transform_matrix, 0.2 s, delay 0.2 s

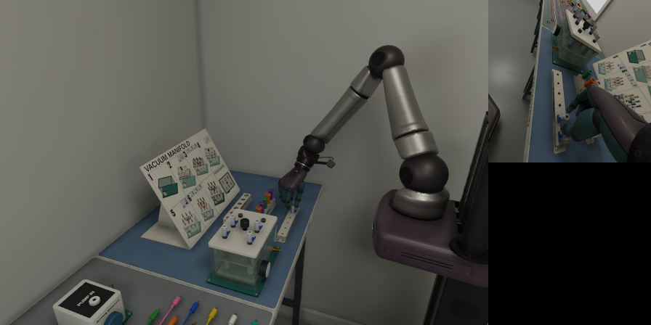R 441 -51 47, 0 0 -100, 40 92 0, 11, tips 15 28 125, 15 65 125, 6 44 74, -10 41 66, -21 40 60. Base. Camera 112 912 643, 44 -81 -39, -88 -48 -1
matrix: -0.918 0.397 -0.001 0.441 0.397 0.918 -0.002 -0.051 0.000 -0.002 -1.000 0.047; gripper: 0.011; thumb: 0.015 0.028 0.125; index: 0.015 0.065 0.125; middle: 0.006 0.044 0.074; ring: -0.010 0.041 0.066; little: -0.021 0.040 0.060
base: 0.000 0.000 0.000

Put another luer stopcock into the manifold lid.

matrix: -0.918 0.396 0.000 0.441 0.396 0.918 -0.003 -0.050 -0.001 -0.003 -1.000 0.046; gripper: 0.007; thumb: 0.015 0.033 0.125; index: 0.015 0.061 0.125; middle: 0.006 0.044 0.075; ring: -0.010 0.041 0.065; little: -0.022 0.040 0.059
